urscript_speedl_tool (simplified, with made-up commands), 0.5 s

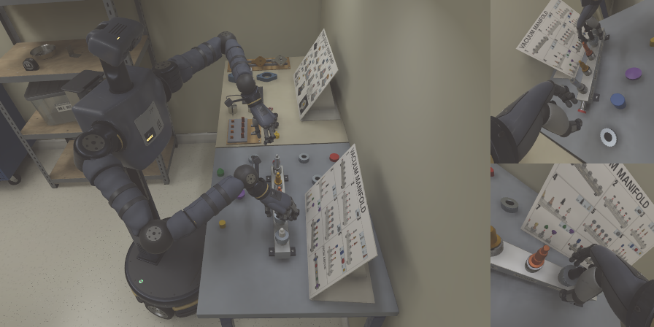R 54 975 749, 0 100 0, 99 0 -16, 61, tips 15 9 124, 23 86 126, 6 84 126, -10 40 66, -22 39 59. L 9 909 1077, 0 100 0, -64 0 77, 32, tips 15 -23 124, 24 -70 126, 7 -70 125, -10 -40 66, -22 -39 60. Base. Camera 1062, -5 69 72, 100 7 0

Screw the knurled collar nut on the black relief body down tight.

right: speedl(in_tool([0.000, 0.000, 0.000, 0.00, 0.00, 0.00]), a=5)
right: rq_move(135)
right: set_thumb([0.000, 0.011, 0.000])
right: set_index([0.000, -0.011, 0.000])
right: set_middle([0.000, -0.018, 0.000])
right: set_ring([0.000, 0.000, 0.000])
right: set_little([0.000, 0.000, 0.000])
left: speedl(in_tool([0.000, 0.000, 0.000, 0.00, 0.00, 0.00]), a=5)
left: rq_move(169)
left: set_thumb([0.000, 0.000, 0.000])
left: set_index([0.000, 0.000, 0.000])
left: set_middle([0.000, 0.000, 0.000])
left: set_ring([0.000, 0.000, 0.000])
left: set_little([0.000, 0.000, 0.000])
set_base([0.000, 0.000, 0.000])
